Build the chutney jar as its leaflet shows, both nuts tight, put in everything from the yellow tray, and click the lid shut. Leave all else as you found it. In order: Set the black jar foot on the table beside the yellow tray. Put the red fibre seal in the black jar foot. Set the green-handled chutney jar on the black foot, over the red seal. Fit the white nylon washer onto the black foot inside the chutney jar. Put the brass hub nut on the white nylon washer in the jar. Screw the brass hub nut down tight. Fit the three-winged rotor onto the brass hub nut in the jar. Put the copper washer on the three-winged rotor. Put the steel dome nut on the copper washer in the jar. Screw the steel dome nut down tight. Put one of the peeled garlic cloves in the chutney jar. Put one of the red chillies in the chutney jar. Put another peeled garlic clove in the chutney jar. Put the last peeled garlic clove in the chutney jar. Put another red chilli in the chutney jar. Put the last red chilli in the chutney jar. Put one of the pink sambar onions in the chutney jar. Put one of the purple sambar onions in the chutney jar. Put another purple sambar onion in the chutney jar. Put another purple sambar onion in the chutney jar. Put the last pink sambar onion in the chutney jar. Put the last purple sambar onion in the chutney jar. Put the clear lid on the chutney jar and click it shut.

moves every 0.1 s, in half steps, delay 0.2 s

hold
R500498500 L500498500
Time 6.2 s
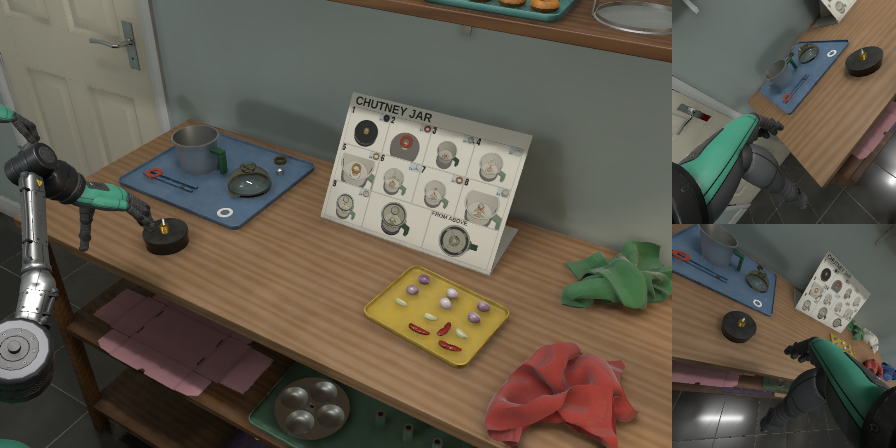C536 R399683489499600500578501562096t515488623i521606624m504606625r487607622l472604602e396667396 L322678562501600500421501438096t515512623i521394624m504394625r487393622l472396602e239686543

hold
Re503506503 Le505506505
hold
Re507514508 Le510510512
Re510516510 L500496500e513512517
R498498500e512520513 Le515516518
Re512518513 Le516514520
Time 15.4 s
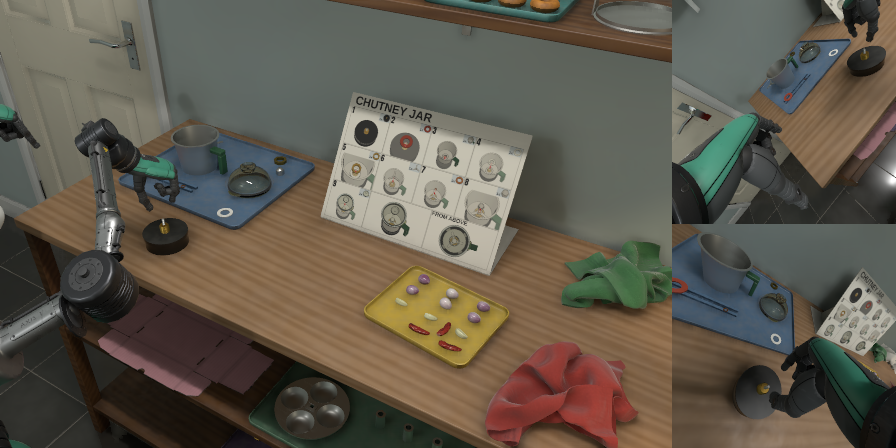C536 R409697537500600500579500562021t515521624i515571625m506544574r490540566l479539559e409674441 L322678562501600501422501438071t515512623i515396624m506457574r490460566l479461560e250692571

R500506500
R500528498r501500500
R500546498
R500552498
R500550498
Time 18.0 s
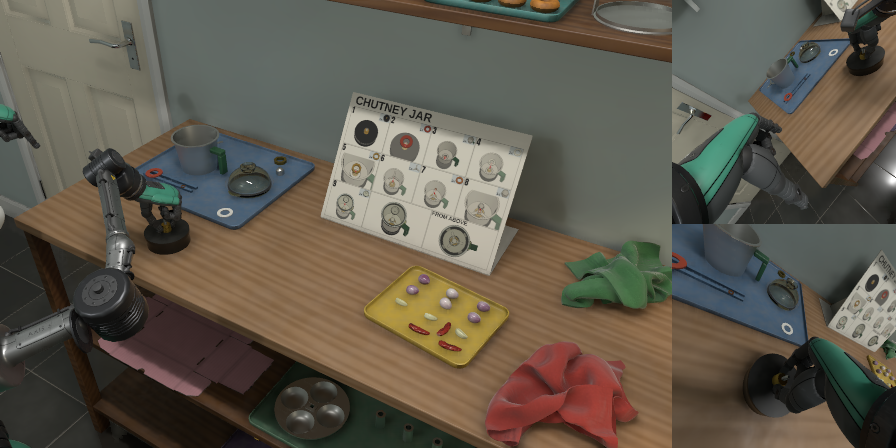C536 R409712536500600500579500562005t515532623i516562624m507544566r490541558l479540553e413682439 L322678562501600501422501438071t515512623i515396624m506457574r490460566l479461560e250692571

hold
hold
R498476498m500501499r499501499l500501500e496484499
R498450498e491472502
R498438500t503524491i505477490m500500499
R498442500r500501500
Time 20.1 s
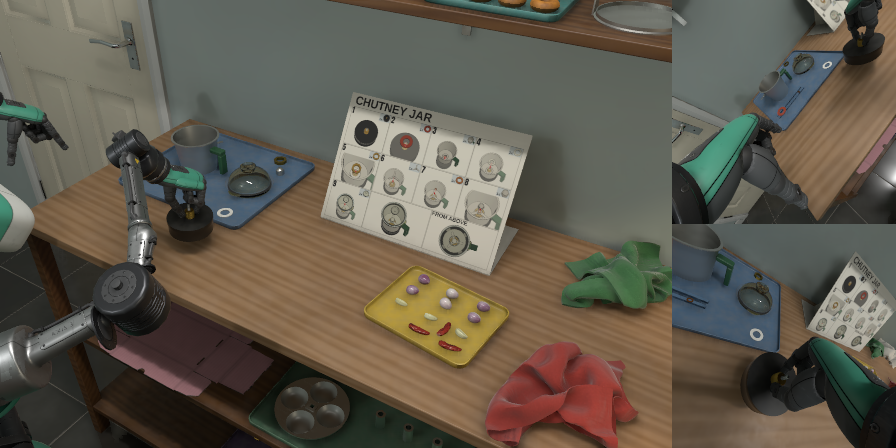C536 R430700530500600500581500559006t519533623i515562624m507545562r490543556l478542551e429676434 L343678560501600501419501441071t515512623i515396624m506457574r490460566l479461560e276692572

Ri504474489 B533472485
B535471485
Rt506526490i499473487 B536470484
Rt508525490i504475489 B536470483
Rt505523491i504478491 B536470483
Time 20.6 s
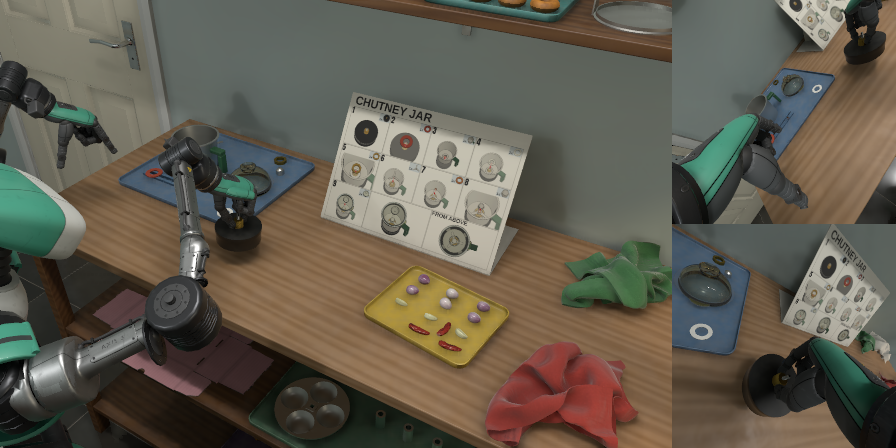C536 R458700521500600500584500554006t514533623i515562625m507545562r490543556l478542551e453676425 L374678555501600501416501446071t515512623i515396624m506457574r490460566l479461560e307692571

Rt502520493i504480493 B535471484
Rt499518493i503482493 B534472485
Rt499517494i503482494 B532474486
Rt499516495i502483494 B530475487
B527477487
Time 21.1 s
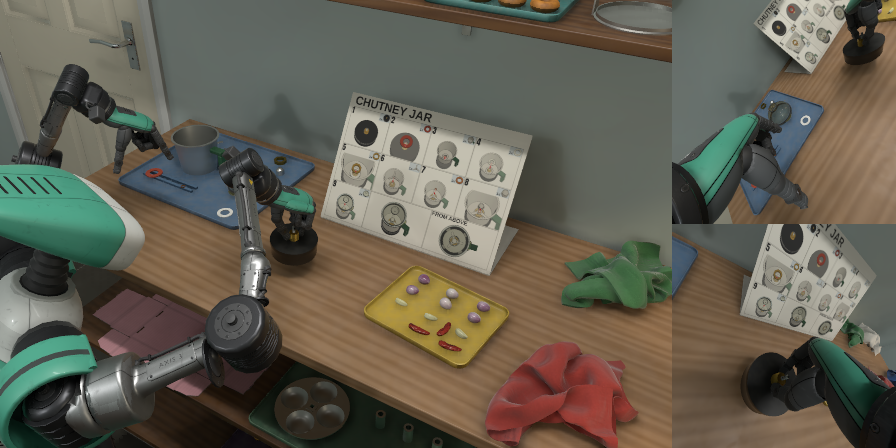C536 R485700510500600500587500549006t519533624i516562625m507545562r490543556l478542551e472676416 L403678549501600500413501451071t515512623i515396624m506457574r490460566l479461560e334692569

B524480489
B521483491
Rt499515495 B517486492
B513489494
B509492496
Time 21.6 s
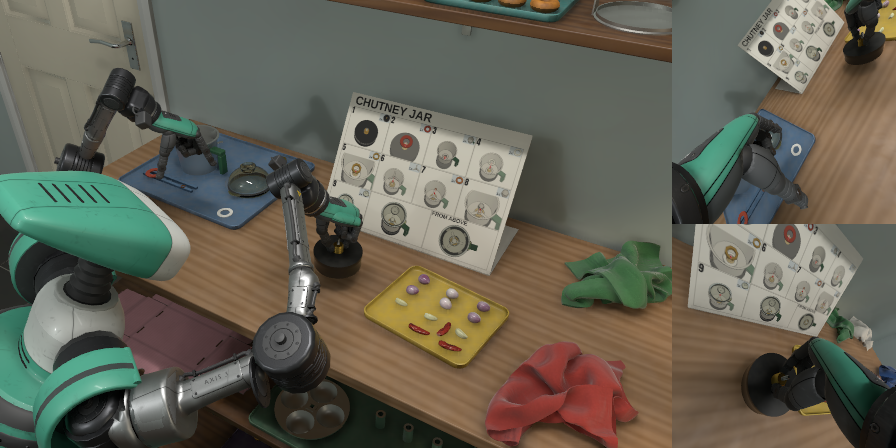C536 R507700501500600500589500545006t518532624i515562625m507545562r490543556l478542551e489676407 L426678543501600500411501454071t515512623i515396624m506457574r490460566l479461560e358692566

B505496498
hold
hold
hold
hold
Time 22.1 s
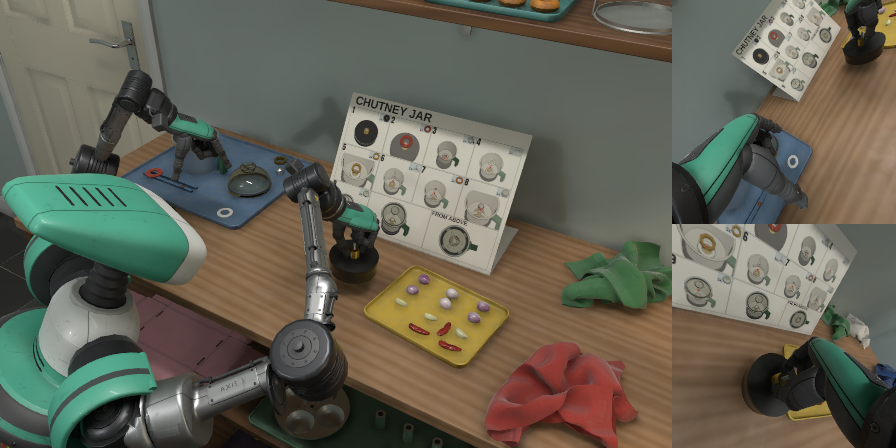C536 R513700498500600500590500544006t517532624i515562625m507545562r490543556l478542551e494676404 L433678541501600500410501456071t515512623i515396624m506457574r490460566l479461560e365692565

R495482503
R484472509
R460498526
R442540539t499515495
R446560539
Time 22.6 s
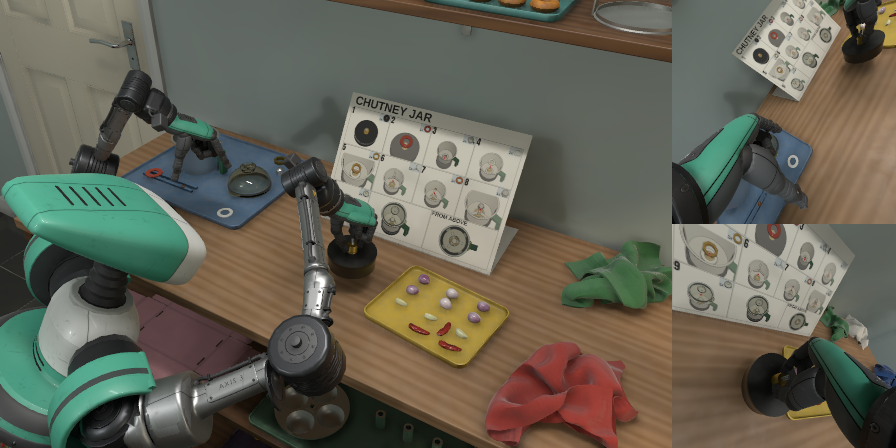C536 R510697499500600500590500544006t517532624i515562625m507545562r490543556l478542551e493675407 L433678541501600500410501456071t515512623i515396624m506457574r490460566l479461560e365692565

R461558530
R476548515e502514511
R491534504e502506500
R498516500
hold
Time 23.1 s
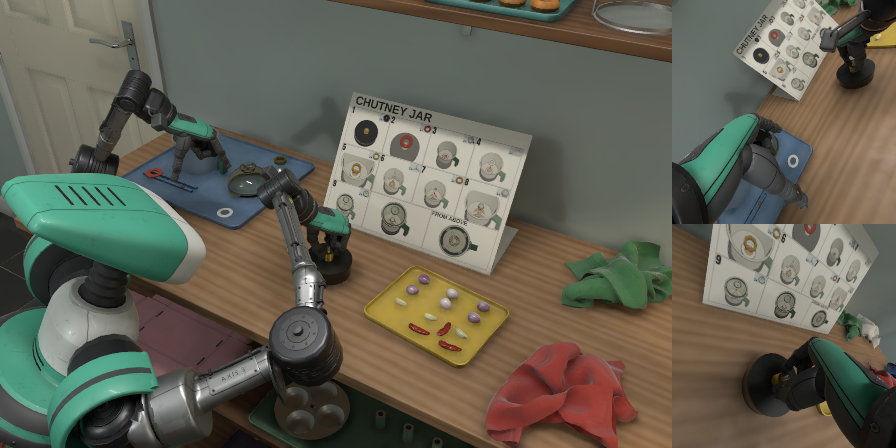C536 R500711507500600500590500544006t516532624i515562625m507545562r490543556l478542551e493679412 L433678541501600500410501456071t515512623i515396624m506457574r490460566l479461560e365692565

hold
Rt499512497i502487496
Rt500504499i501496499
R498500500t500499500i500501500
R498498498t500499500i500501500
R500482498t500498500i500501500
R505460495502500502500t500498500i500502500
R521444478513498513500t500493500i500505500m500500502r500499501l500499501
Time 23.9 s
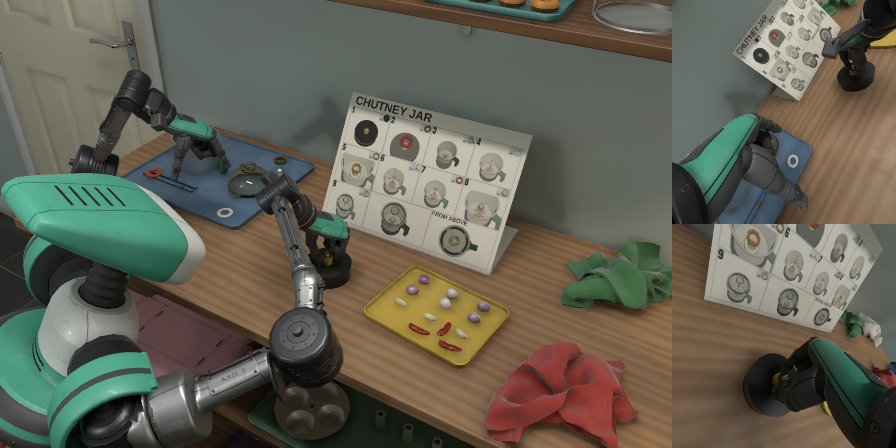C536 R500711507500600500590500544010t515530624i515565625m507545562r490543556l478542551e493679412 L433678541501600500410501456071t515512623i515396624m506457574r490460566l479461560e365692565

R542444458527498526500t500489500i500510500m500499506r500500503l500500503
R557460445535498536500r500499504l500499504
R562476440540498540500m500500506r500499503l501498506e519550402
R562484440542498542500m500500506r500497504l501498504e511554404
R560486441540498542500r500498504l500500502
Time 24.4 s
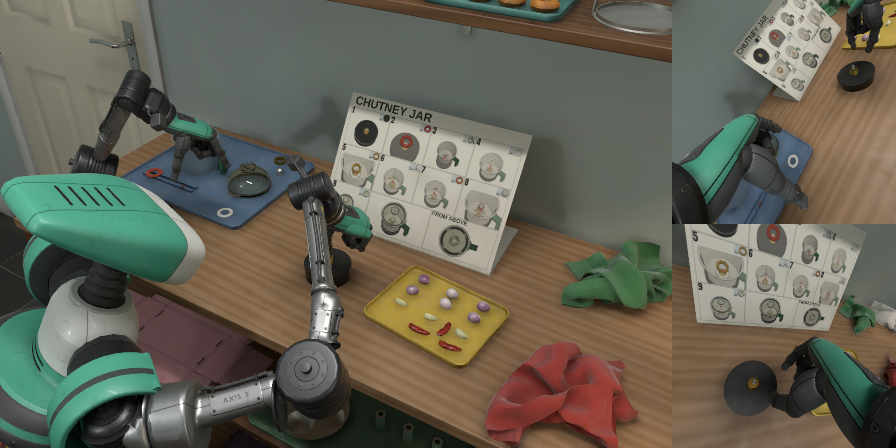C536 R510699497475594524588511547025t515519624i515575625m507544569r490542560l478541556e497685394 L433678541501600500410501456071t515512623i515396624m506457574r490460566l479461560e365692565

R560488441540498542500m500499503r500498503l500500502
R560490441540498542500r500500502
R559490443540500542500r500500502l501499502
R555490446539500539500
R544490456532498530500r500501501
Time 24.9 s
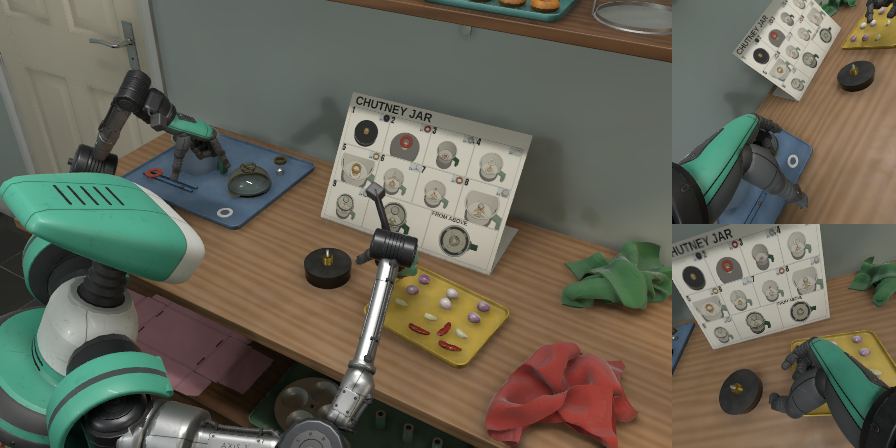C536 R525695483443562554580525555026t515519624i515575625m507543574r490540565l478539559e496700376 L433678541501600500410501456071t515512623i515396624m506457574r490460566l479461560e365692565

R532494468522498521500
R516496483512500513500
hold
hold
hold
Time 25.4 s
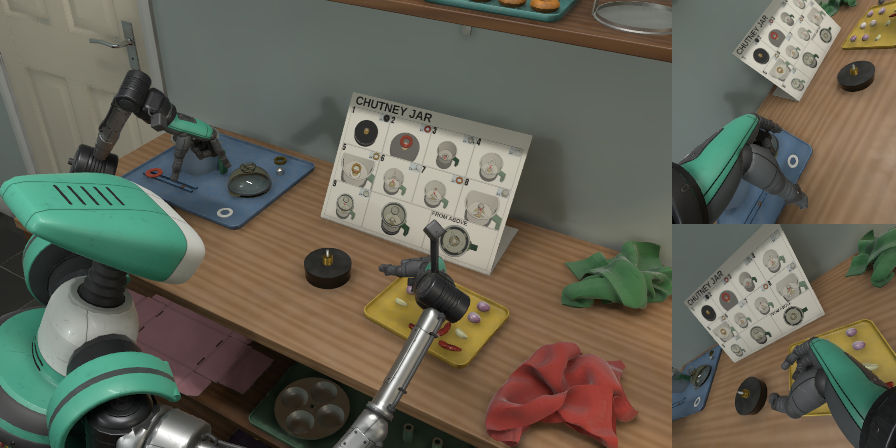C536 R532693476434540563575528560026t515519624i515575625m507543574r490540566l479539560e495706373 L433678541501600500410501456071t515512623i515396624m506457574r490460566l479461560e365692565

L486504517500496500500i500501500
L473512539500490500500t500497501i500503501
L459516558500484500500
L450520569500482500500t500490503i500508502m500500498r500500498l500500498
L447522572500482500500t500497501i500502500m500499500r500500501l501500500
R500500500 L447522572500482500500t500496500i500502499r500500501e414504455
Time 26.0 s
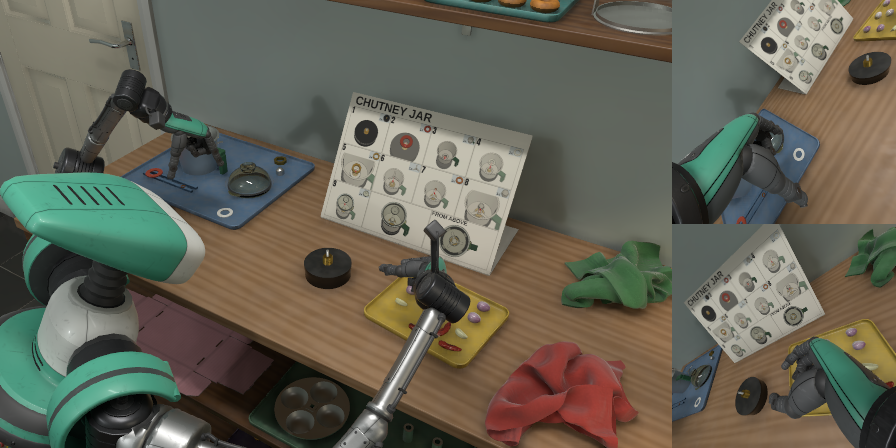C536 R532693476434540563575528560026t515519624i515575625m507543574r490540566l479539560e495706373 L428680548501600500414501450067t515510624i515400625m506457574r490460566l479461560e354693563

Re500494498 L449520573500480500500i500500499m500500501l500500501
L449520575502480500500t500498499i500503499
L447520574502480500500t500496500i500504500
L447522572500480500500t500495500i500505500
L449522573500480500500t500495500i500504500e466504468
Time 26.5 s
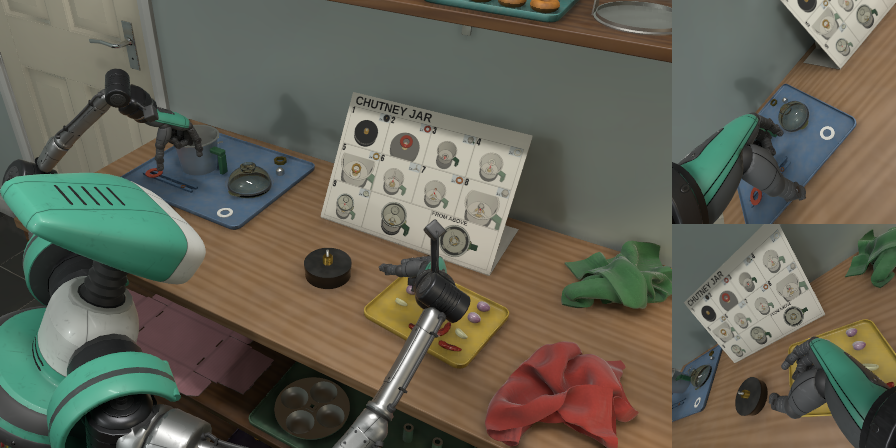C536 R532693476434541563575528560026t515519624i515575625m507543574r490540566l479539560e495705372 L412687571501600500425501434057t515503624i516406625m506456574r490460566l478461560e329694548

L449522575502480500500t500496500i500505500e475506474
L449522573502482500500t499496500i499504500e482502480
L449522573502482500500t499495500i499505500e483500482
L449522573502480500500i500505500e487498485
L450526571502480500500t500496500i500505500e490498488
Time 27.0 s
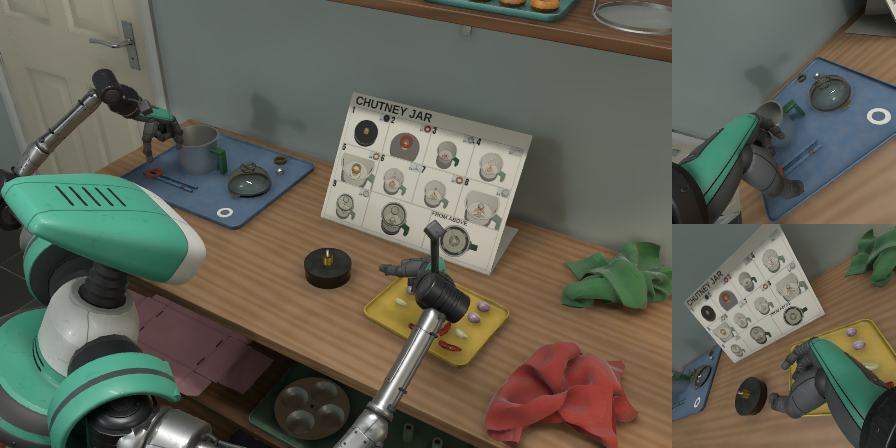C536 R532693476434541563575528560026t515519624i515575625m507543574r490540566l479539560e495705372 L400693589500600500437500422047t515497624i515412625m506456574r490460566l478461560e323695542

L455544566502482500500t500496500i500504500e485504482
L462562553502486500500i500502500
L477564530500492500500t500496500
L492554510t501500500i500502500
L500532502t501495500i501507500m500500499r500500499l501500499
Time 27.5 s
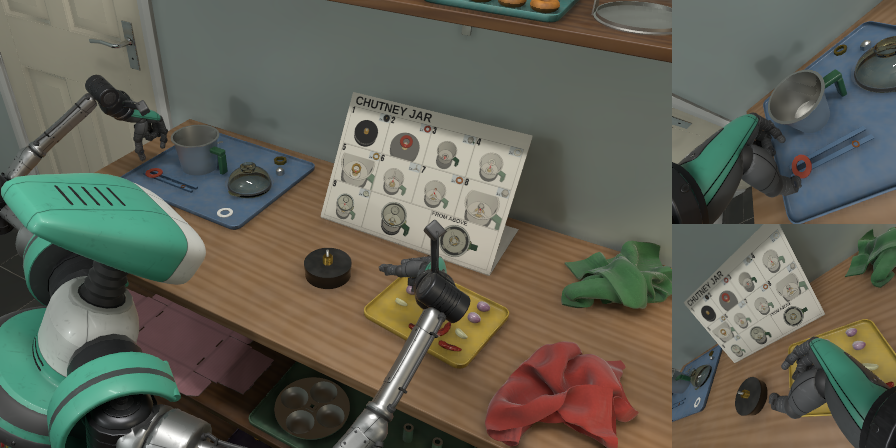C536 R532693476434541563575528560026t515519624i515575625m507543574r490540566l479539560e495705372 L387703607500600500451500413038t515490624i515419625m506456574r490460566l478461560e319695538

L500510498t501500500i500501500m500500499r500499500l501500500
Lt500499500i500498500m500500501
Lm500500501
Li500498500
hold
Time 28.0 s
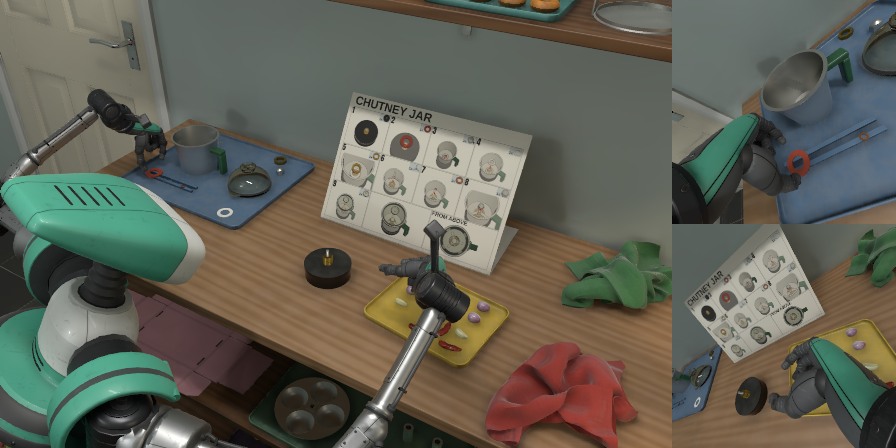C536 R532693476434541563575528560026t515519624i515575625m507543574r490540566l479539560e495705372 L386711609500600500452500412034t515488625i515421625m506456574r490459566l479461560e317696535

L498508498
L497522493502500498500r500501500
L495532493
L497534495
L498526498
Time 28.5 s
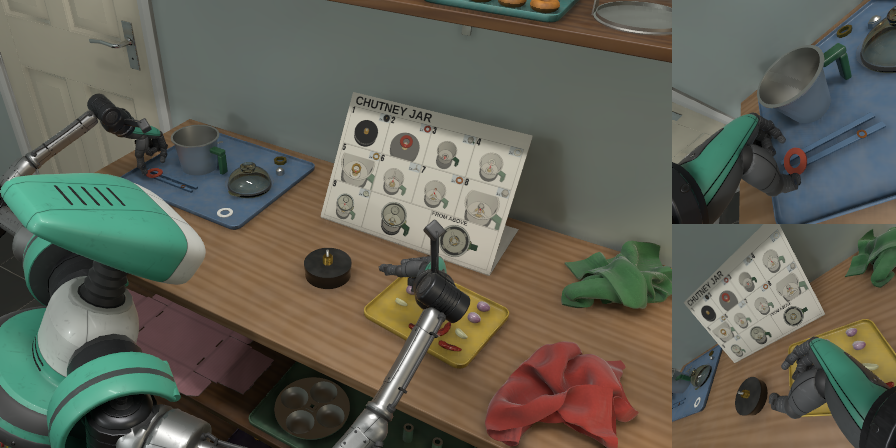C536 R532693476434541563575528560026t515519624i515575625m507543574r490540566l479539560e495705372 L386714608501600501452501412034t515488625i515420625m506456575r490460566l479461560e316696534

L498512500
L500508500
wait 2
L500504500t500495500i500505500
L500502500
hold
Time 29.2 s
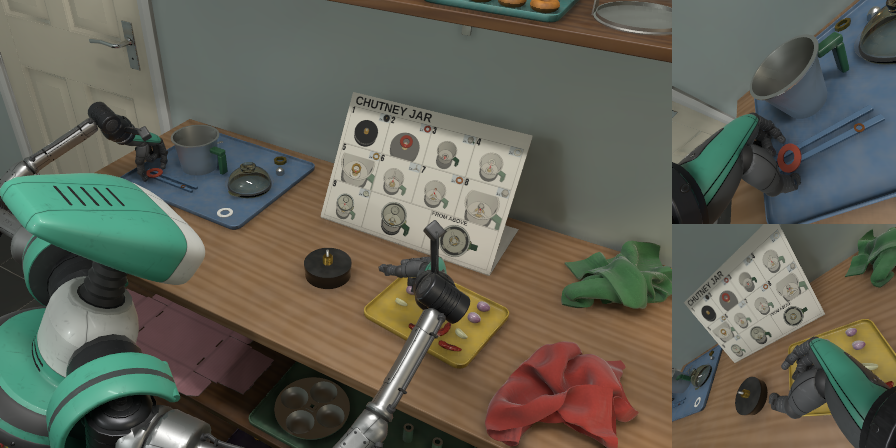C536 R532693476434540563575528560026t515519624i515575625m507543574r490540566l479539560e495705372 L386718608501600501452501412034t515487624i515420625m506456575r490460566l479461560e314697532

Lt500496500i500505500
Lt500496500i500505500
L500502500t500496500i500505500
Lt500495500
Lt500498500m500500499r500500499l500500499
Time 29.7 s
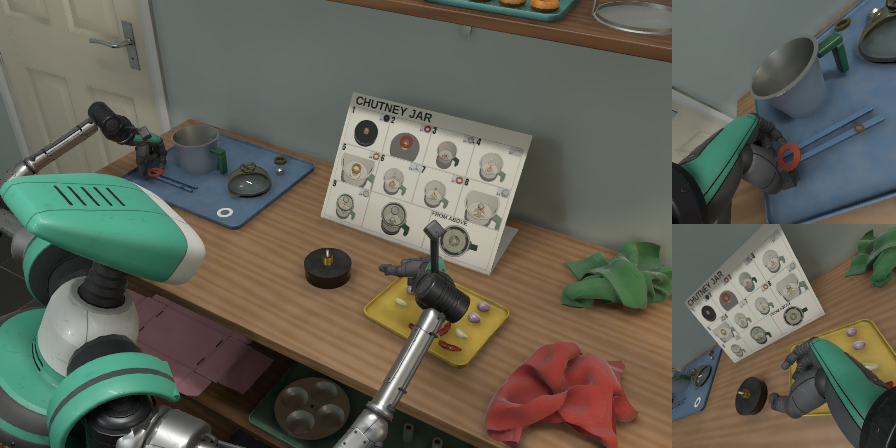C536 R532693476434541563575528560026t515519624i515575625m507543574r490540566l479539560e495705372 L386718608501600501452502412027t515483625i515425625m506456575r490460566l479461560e314697532

Lm500500498r500499498
Lt500497499i500504499m500500498l500500498
Lm500500498
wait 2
L500478500e506502510
L502450498e511500517
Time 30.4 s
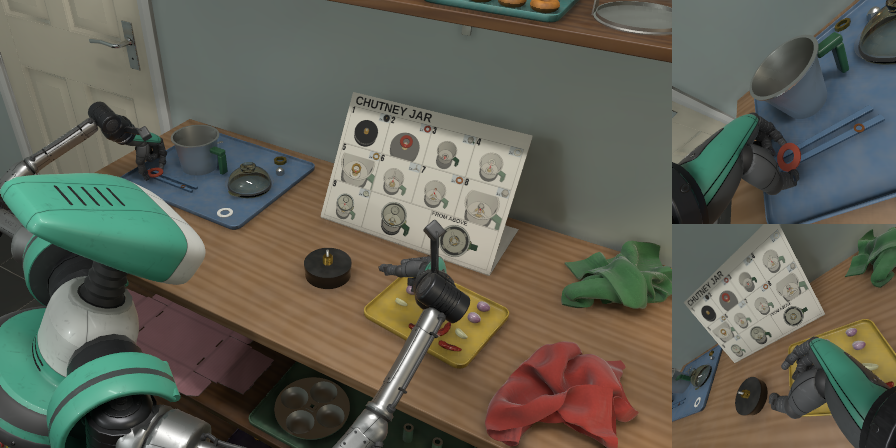C536 R532693476434541563575528560026t515519624i515575625m507543574r490540566l479539560e495705372 L386718608501600501452501412025t515482624i515427625m506456572r490459564l479461558e314697532

L510420492e517494526
L523406480500504500500
L548416457500508500500
L571440436500512502500
L588468423500516502500
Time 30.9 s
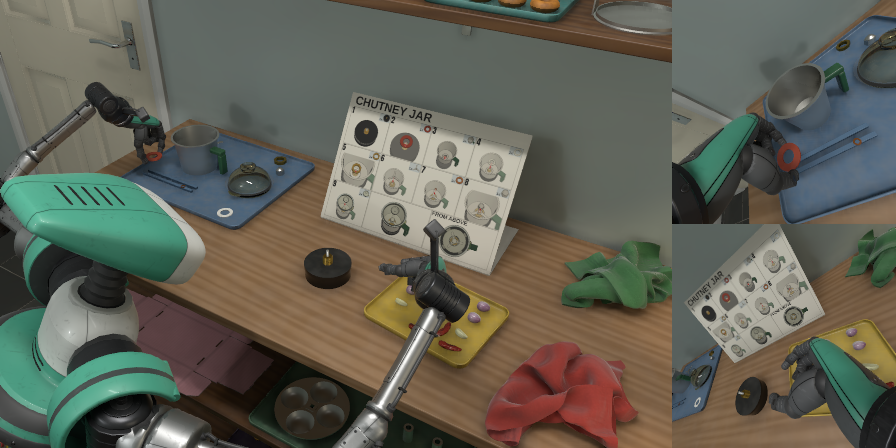C536 R532692476434541563575528560026t515519624i515575625m507543574r490540566l479539560e495705372 L388702606501600501451502413025t515482624i515427625m506456572r490459564l479461558e318695537

L596492417498518500500e537500539
L599504413498518500500e542504542
L599506411498518500500e553502546
L599508411498518500500
L601508412500518500500
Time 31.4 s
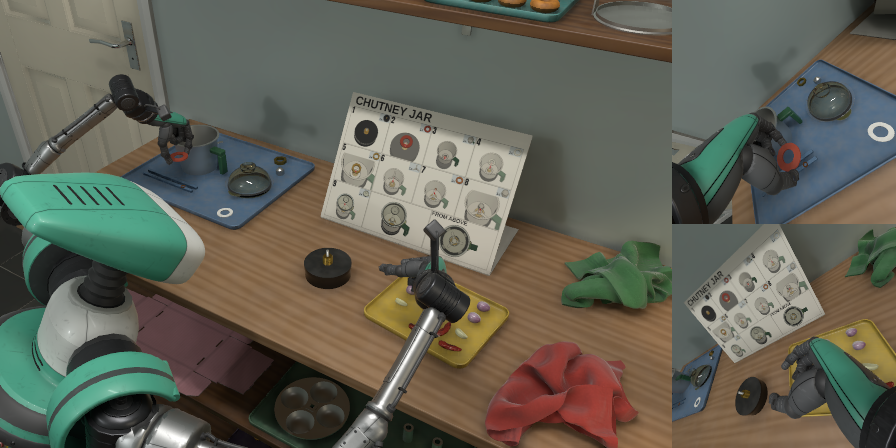C536 R532693476434541563575528560026t515519624i515575625m507543574r490540566l479539560e495705372 L414695582500600501438501422025t515482624i515427625m506456572r490459564l479461558e331694550

L601506412500518500500
L599506411498518500500
L599506411498518500500
L599506411500518500500e630512533
L599506411500518500500
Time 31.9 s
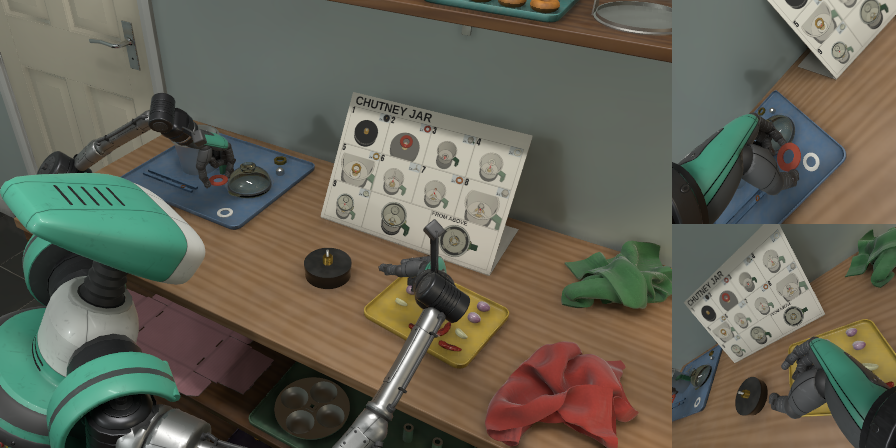C536 R532693476434541563575528560026t515519624i515575625m507543574r490540566l479539560e495705372 L442697558500600500425500433025t515482624i515427625m506456572r490459564l479461558e360697564

L599506411500518500500
L601508412498518498500e615484490
L601508412498518498500e604480482
L599506411500518498500e608488473
L599508411500518500500e609492462
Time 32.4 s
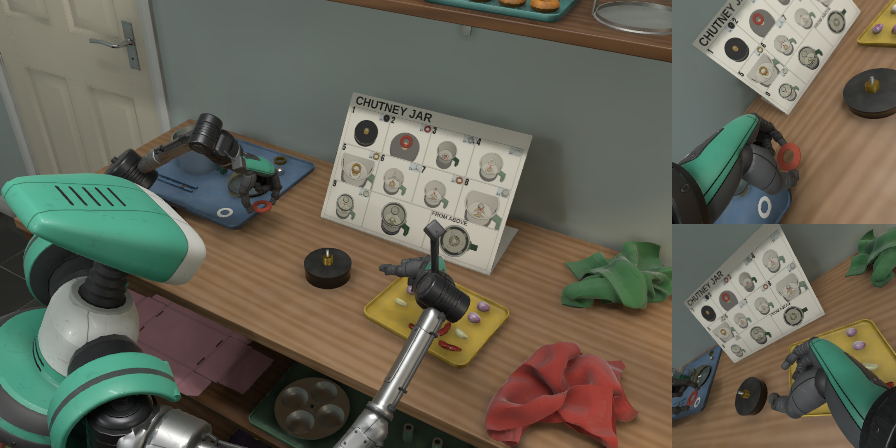C536 R532693476434541563575528560026t515519624i515575625m507543574r490540566l479539560e495705372 L470699534500600500415500447025t515482624i515427625m506456572r490459564l479461558e394695564

L596506417498518498500e595490457
L587506423498516498500
L569506439500512498500
L548502457500510498500
L525500479
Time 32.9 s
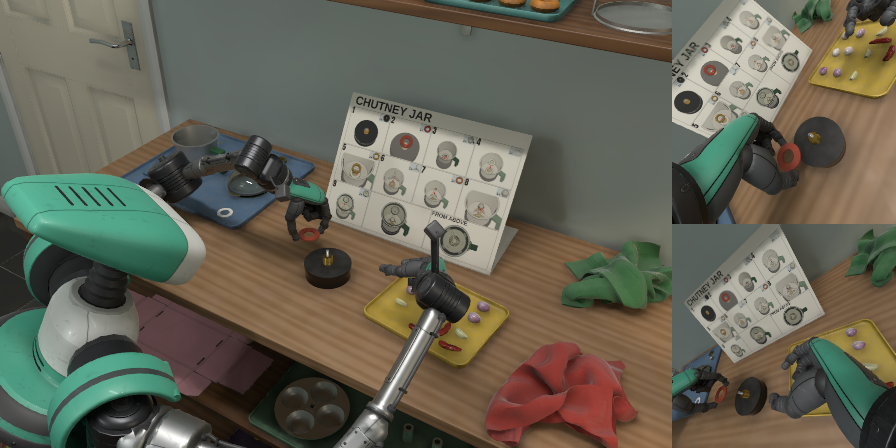C536 R532693476434541563575528560026t515519624i515575625m507543574r490540566l479539560e495705372 L493700513499600500408499460025t515482624i515427625m506456572r490459564l479461558e416693555

hold
hold
hold
L503512503
L507526506
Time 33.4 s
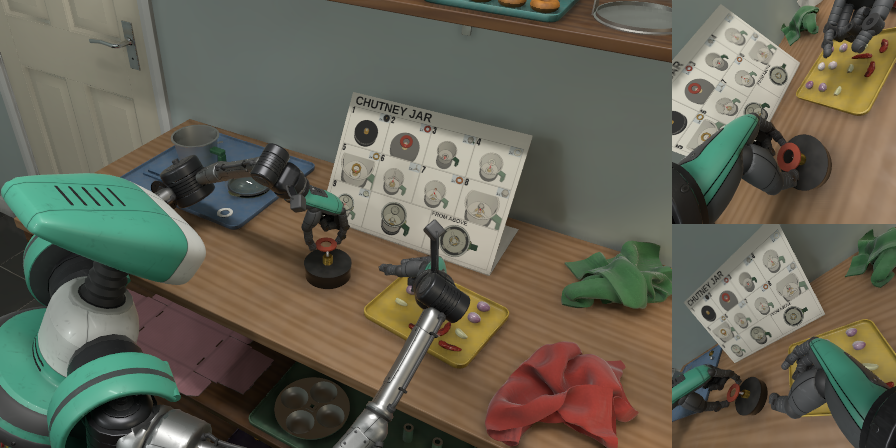C536 R532693476434541563575528560026t515519624i515575625m507543574r490540566l479539560e495705372 L499701507500600500407500464025t515482624i515427625m506456572r490459564l479461558e422692551

L503534505
L500532500
L500526500
L500518500
L498516500
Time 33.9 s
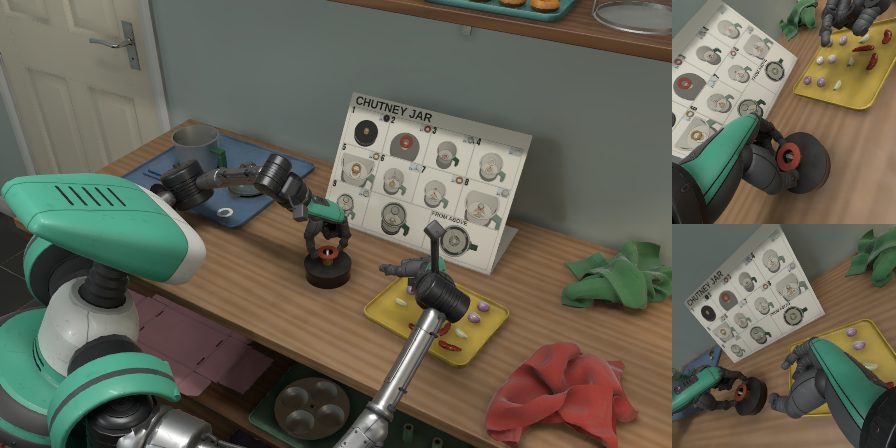C536 R532693476434541563575528560026t515519624i515575625m507543574r490540566l479539560e495705372 L500708508500600500407500464025t515482624i515427625m506456572r490459564l479461558e421696552

L498514500
L500510500
hold
Lr500500499
hold
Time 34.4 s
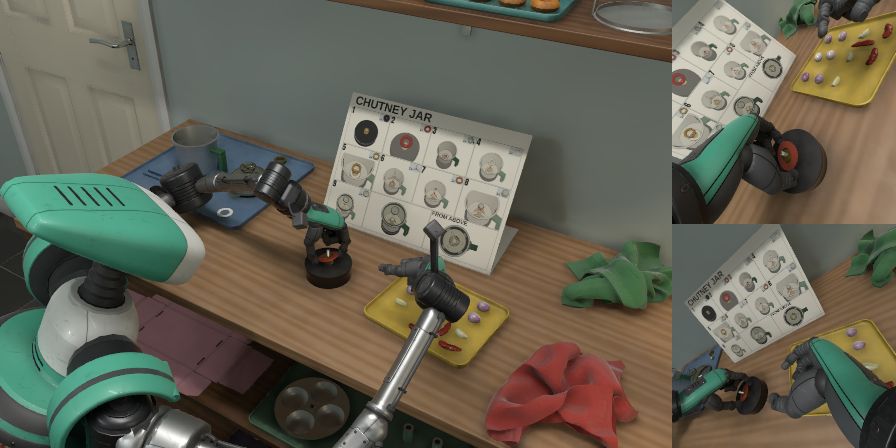C536 R532693476434541563575528560026t515519624i515575625m507543574r490540566l479539560e495705372 L500710508501600500407501464025t515482624i515427625m506457572r490459564l479461558e420698552

L500508500t500498500
L498504500t500499500i500499500
L498500500t500503501i500495501m500500502r500500502l500500501
Lt500506501i500492501l500500502
L500500500t500506500i500492500m500500502
L500500500i500492500r500500501
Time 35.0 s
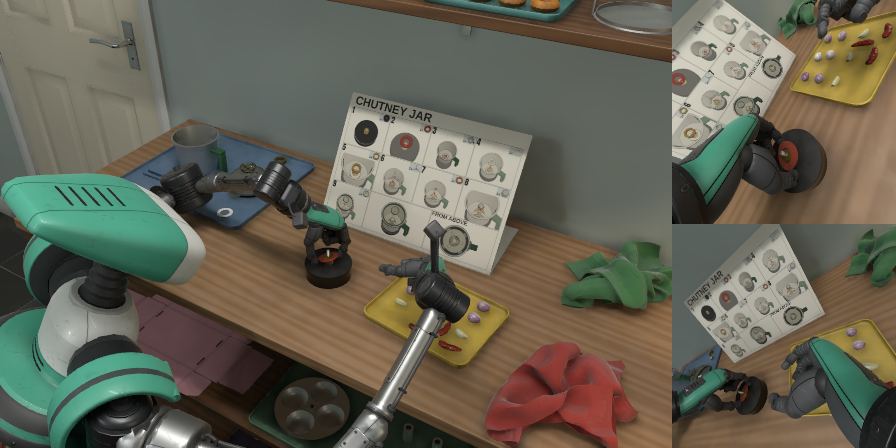C536 R532693476434541563575528560026t515519624i515575625m507543574r490540566l479539560e495705372 L500710508500600500407500464027t515483625i515426625m506457573r490460565l479461558e420698552

L500498500t500500499i500496500
L500486500t500502500i501494500e500486498
L500472500
L500458500t500504500i500497500
L500456500
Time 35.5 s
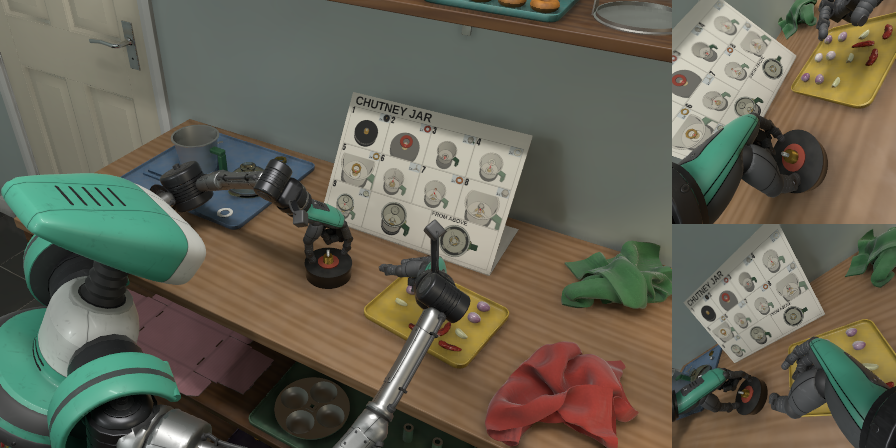C536 R532693476434541563575528560026t515519624i515575625m507543574r490540566l479539560e495705372 L500707508500600500407500464038t515489624i515415625m506457574r490459566l479461560e420695552

L500458500t500504500i499499500
L498466500i500499500
L498480500
L500492500
L500498500
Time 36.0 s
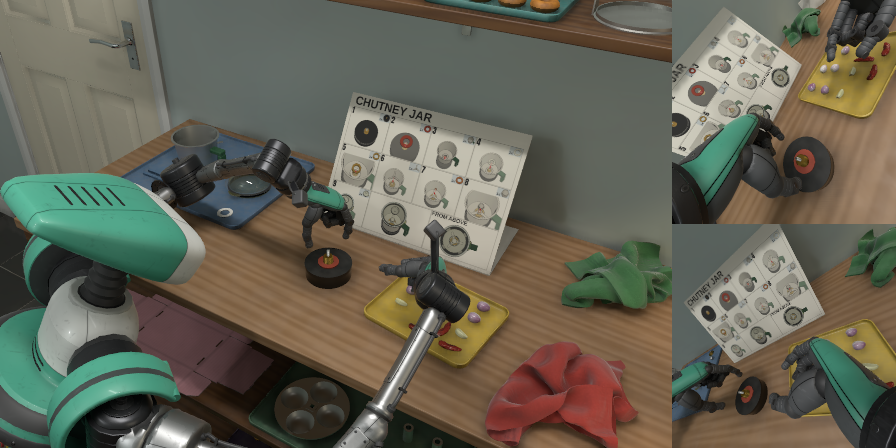C536 R532693476434541563575528560026t515519624i515575625m507543574r490540566l479539560e495705372 L500698508500600500407500464043t515493624i515413625m506457574r490459566l479461560e422691550

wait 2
Lt500502500i501497500m500500504
Lt500507501i503492501m499498521
Lt500514500i505488501m498478542
Lt500515499i506489500m500445544
Lt501511498i506490498m501447527
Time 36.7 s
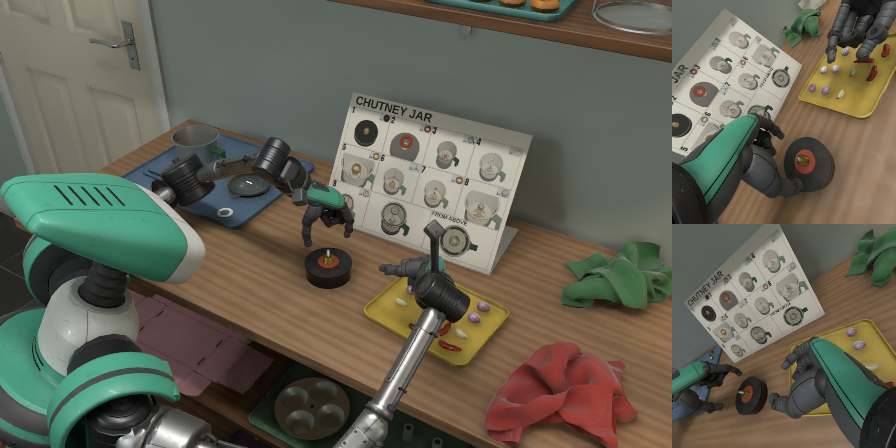C536 R532693476434541563575528560026t515519624i515575625m507543574r490540566l479539560e495705372 L500698508500600500407500464052t515499625i517406626m506457589r490459566l479461560e422691550

Lm502465508
Lm501483500
hold
L497500503t500499500m500498499
L487498520i500501500m500501499
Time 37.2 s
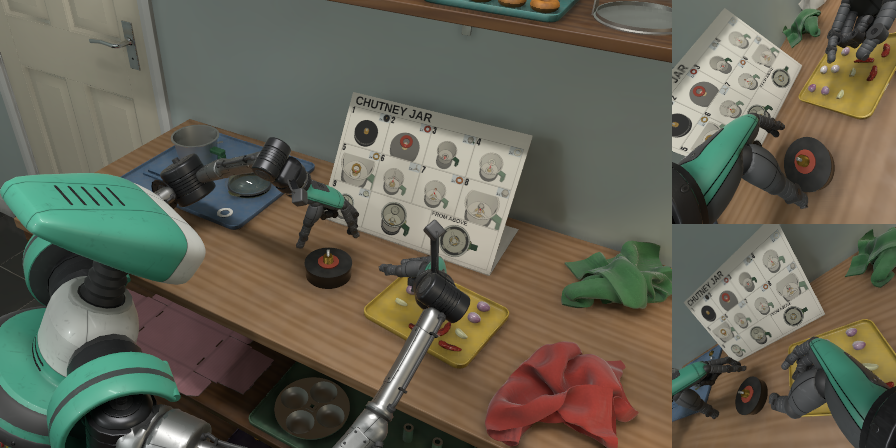C536 R532693476434541563575528560026t515519624i515575625m507543574r490540566l479539560e495705372 L500698508500600500407500464096t515512623i524394624m506398626r490459566l479461560e422691550

L475496540500500502500t499496501i500503501m500502500
L460494563497500503500t499494502i500502501m500501500
L450494581497500503500t500494501i500505501m500503500e434504541
L446494588499500504500i500505501m500505500
L443492590499500506500t500496500i500503500m500505500
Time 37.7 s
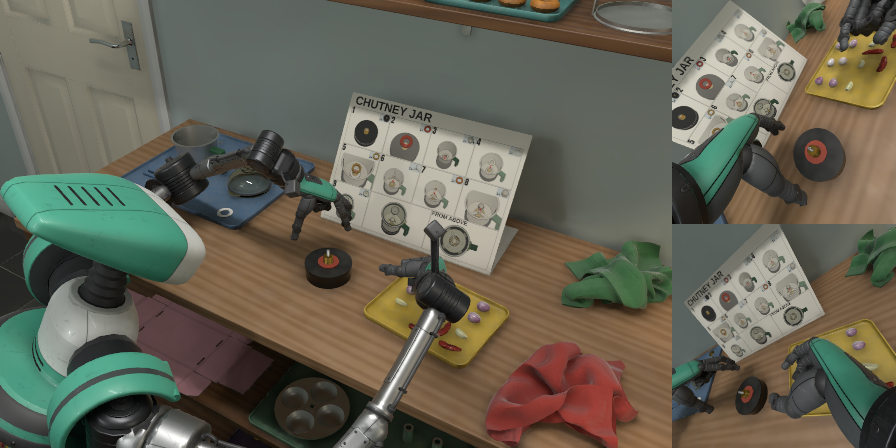C536 R532693476434540563575528560026t515519624i515575625m507543574r490540566l479539560e495705372 L494697518499600499407498464096t515507624i524396625m506396625r490459566l479461560e412693557

L443492590499500506500i500498499m500505500
L445492590499500506500t500496500i500499498m500505500
L443494590499500506500t500496500i500502498m500505500
L443494590497500505500t500499500i500494498m500501500
L443492590t500498500i500494499m500502500r500500499l500500499
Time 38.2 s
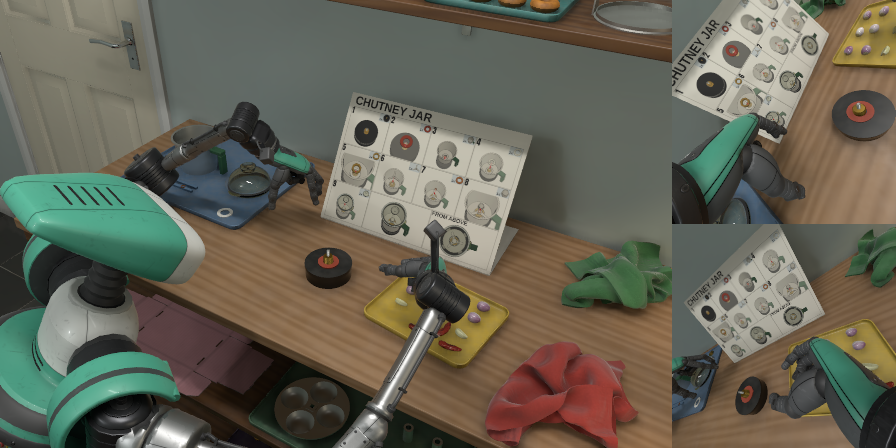C536 R532693476434541563575528560026t515519624i515575625m507543574r490540566l479539560e495705372 L480696540495600498407495464083t515502625i523404627m506404625r490459566l479461560e397695564

L445492590499500504500t500496500i500504500m500505500r500501500l501500500e441498508
L445492590499500506500i500512500e446498505
L445492590499500506500t500496500i500511500m500505500r500500501l500500501e452498502
L443492590499500506500t500496500i500509500m500505500
L443492590t500494500i500504500m500505500
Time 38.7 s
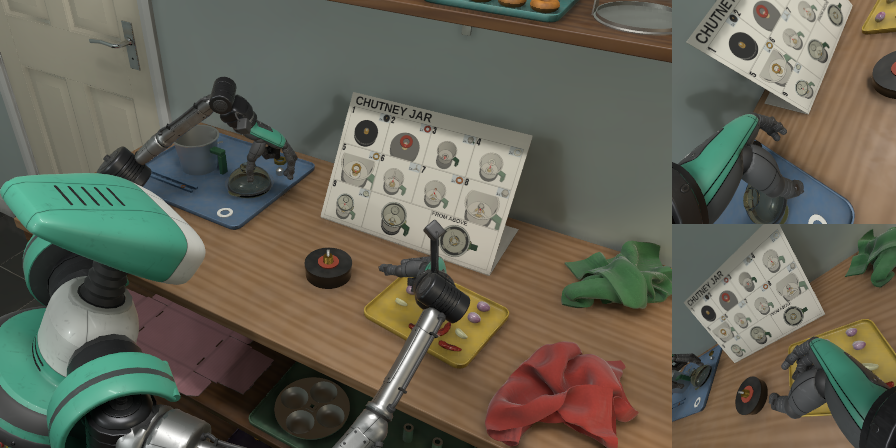C536 R532693476434541563575528560026t515519624i515575625m507543574r490540566l479539560e495705372 L463694568490599496407490464071t515496625i523410626m506410625r490460566l479461559e378696566

L443494590499500504500t500496500i500504500m500505500
L445494590499500506500t500495500i500504500m500505500
L445492590i500504500m500505500
L444492588499500504500t500494500i500504500m500505500
L443492590501500504500t500496500i500505500m500505500
